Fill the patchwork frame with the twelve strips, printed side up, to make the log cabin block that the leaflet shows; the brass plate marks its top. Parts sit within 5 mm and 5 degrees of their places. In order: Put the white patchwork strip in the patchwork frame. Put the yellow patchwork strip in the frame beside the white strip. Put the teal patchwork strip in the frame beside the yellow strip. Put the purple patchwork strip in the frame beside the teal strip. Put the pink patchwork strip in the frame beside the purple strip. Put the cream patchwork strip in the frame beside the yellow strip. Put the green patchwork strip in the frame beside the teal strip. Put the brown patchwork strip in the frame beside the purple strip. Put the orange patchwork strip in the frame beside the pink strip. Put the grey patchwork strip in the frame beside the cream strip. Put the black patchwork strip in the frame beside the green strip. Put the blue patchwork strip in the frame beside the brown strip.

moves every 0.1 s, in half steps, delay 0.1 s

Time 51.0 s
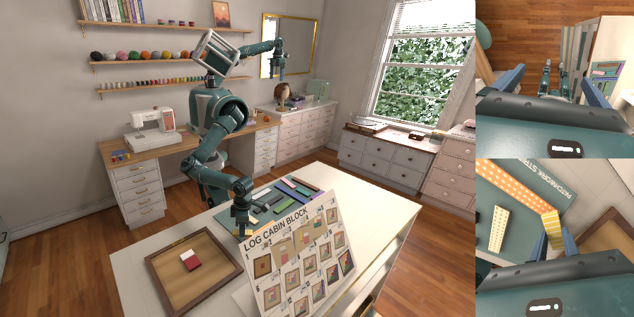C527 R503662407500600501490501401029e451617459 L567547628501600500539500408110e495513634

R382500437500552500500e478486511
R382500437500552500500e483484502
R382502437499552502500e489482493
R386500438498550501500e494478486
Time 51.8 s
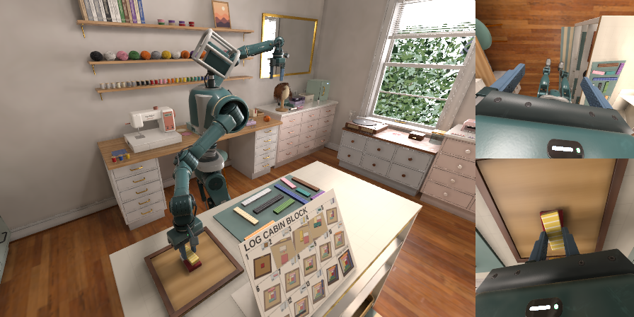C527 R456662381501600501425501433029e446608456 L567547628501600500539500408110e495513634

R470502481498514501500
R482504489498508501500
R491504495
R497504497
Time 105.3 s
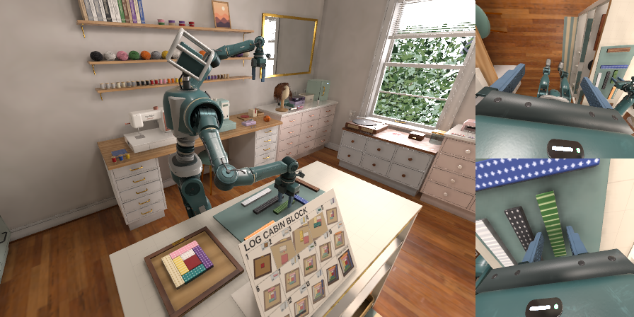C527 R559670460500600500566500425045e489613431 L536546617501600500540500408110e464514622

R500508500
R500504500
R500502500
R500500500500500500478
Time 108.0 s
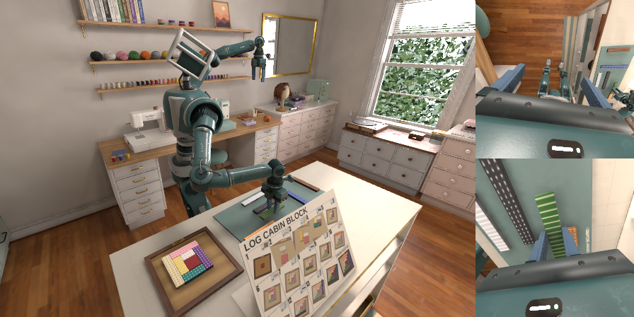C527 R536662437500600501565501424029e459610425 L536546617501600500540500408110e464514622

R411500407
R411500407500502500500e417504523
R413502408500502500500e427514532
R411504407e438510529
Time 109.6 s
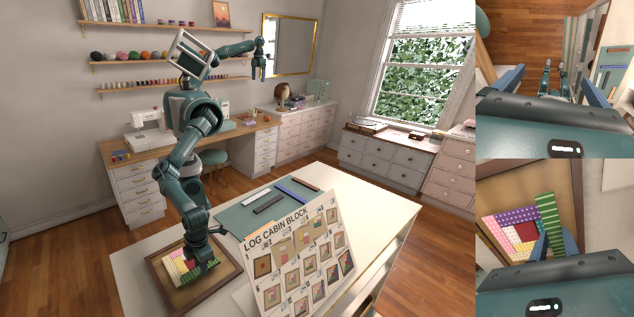C527 R470663367500600501561500421029e432610433 L536546617501600500540500408110e464514622

R496504493
R497504497
hold
hold
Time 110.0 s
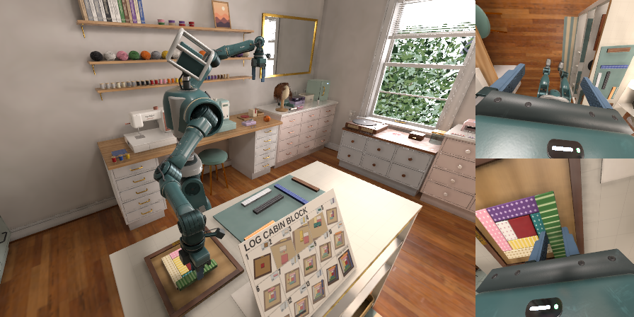C527 R469664366500600500561500421029e433610433 L536546617501600500540500408110e464514622

hold
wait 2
R503514497498502499500
R504526495
R503524497
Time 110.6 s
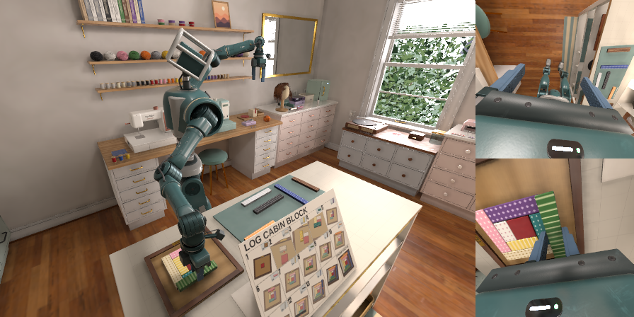C527 R469667365500600500560500420029e434611433 L536547617501600500540500408110e464514622

R502516501
R499510502
R497508503
hold
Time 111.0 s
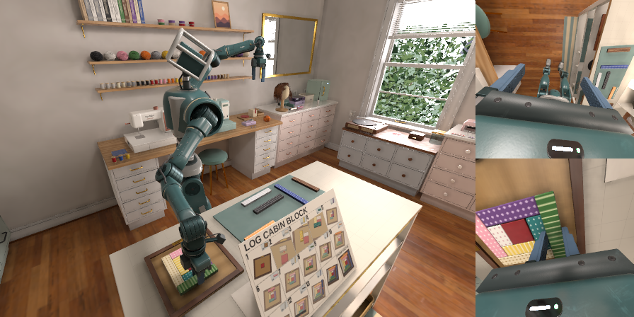C527 R469669366500600499560500420029e434612433 L536546617501600500540500408110e464514622

R499504502
R499504502
R500504500
R500504500
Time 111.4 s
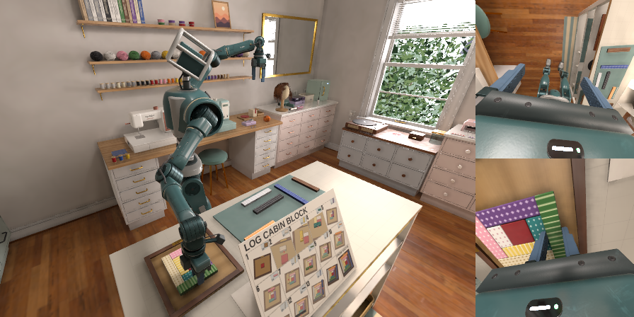C527 R469670366500600500560500420029e434612433 L536546617501600500540500408110e464514622

R500502500500500500514
hold
hold
hold
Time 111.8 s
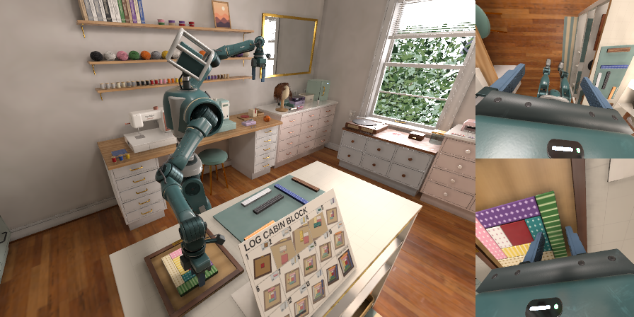C527 R469671366500600500560500420043e434612433 L536546617501600500540500408110e464514622

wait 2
R500492500
R505482505500502500503
R518476517500506500500e496506507
R532474534500510500500e496514514
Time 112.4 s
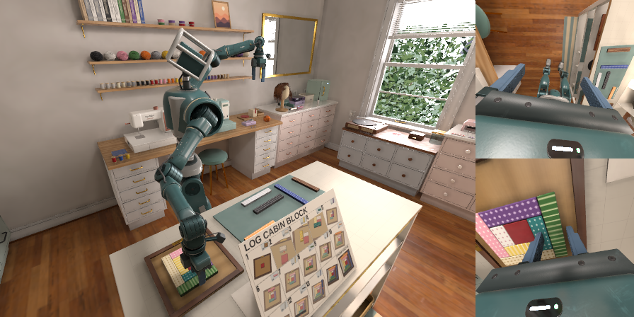C527 R470667368500600500559500419046e433612434 L536546617501600500540500408110e464514622

R553476556500518500500e497522520
R568482577500524500500e500530523
R583488591500526500500e512538526
R588490596502528501500e519538522
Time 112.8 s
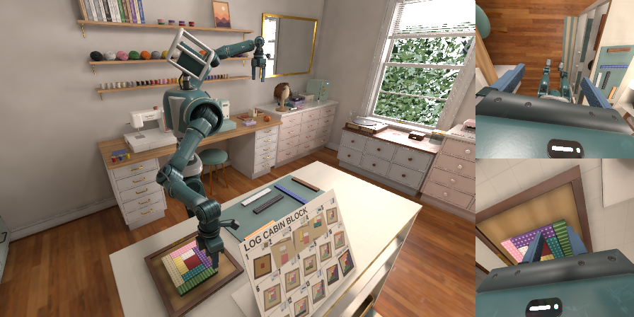C527 R484663383500600499545499411046e433619439 L536546617501600500540500408110e464513622

R592494598502530499500e518522511
R591498599501532498500e513504497
R591500599500532500500e517492484
R591500599502530501500e532498482
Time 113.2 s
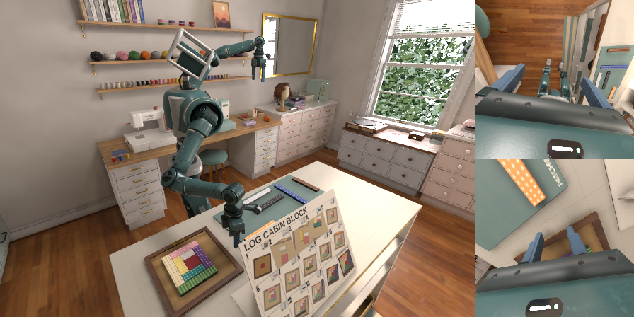C527 R503663404500600499524499403046e437621439 L536546617501600500540500408110e464513622

R591500599502530499500e543498479
R591500599501530498500e552490471
R591500599500530500500e562482463
R591500599502530499500e577486469
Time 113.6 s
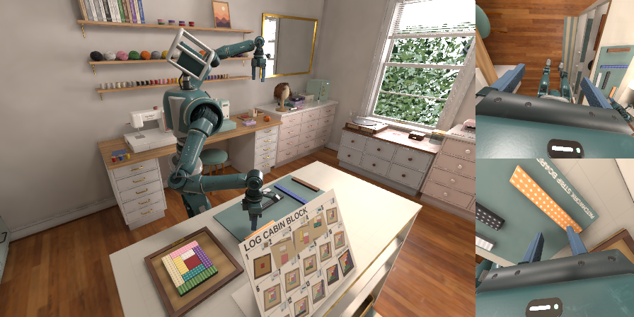C527 R522663425500600499502499400046e448619433 L536546617501600500540500408110e464514622

R593498600502530499500e588486474
R591500601502530501500e599496488
R591500601500530500500e607498496
R591500599501530498500e612490501
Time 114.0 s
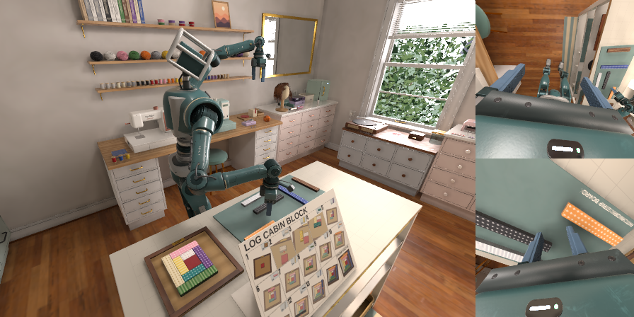C527 R539663444499600500483500402046e463617430 L536546617501600500540500408110e464513622

R593498600501530498500
R592498602502530499500
R592500602502530499500
R591500601501530498500e606512568
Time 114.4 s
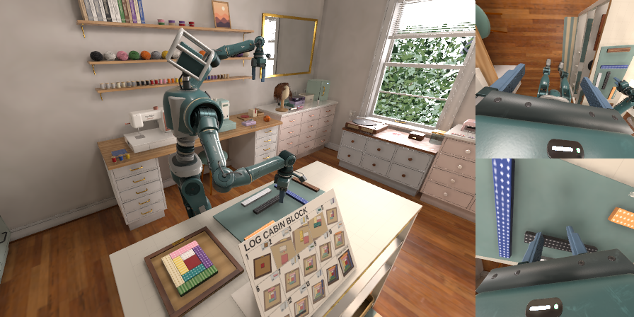C527 R558663465500600500461500408046e487617433 L536546617501600500540500408110e464514622

R591500601500530500500e603506578
R591498601500530500500e597500586
R594498604501530498500
R591498601501528498500e584488602
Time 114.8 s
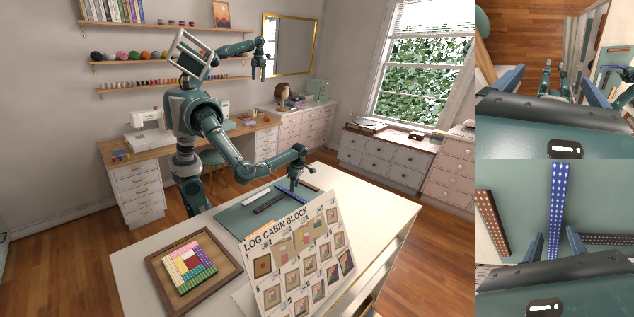C527 R577663485499600500441499419046e509619450 L536546617501600500540500408110e464513622

R581498592501526498500e572480594
R570498577501522498500
R554500560501516498500
R540500544501512498500
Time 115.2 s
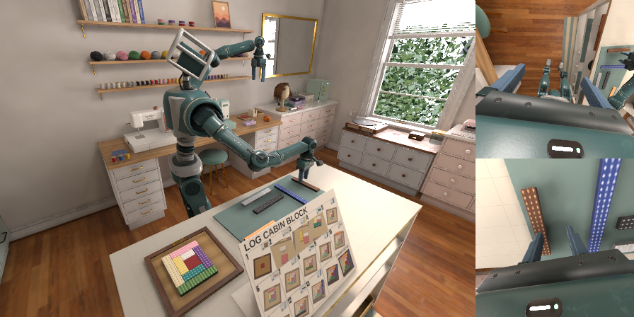C527 R594662505499600500427499432046e527614474 L536546617501600500540500408110e464514622

R526500528501508498500
R516500517501506498500
R508500508
hold
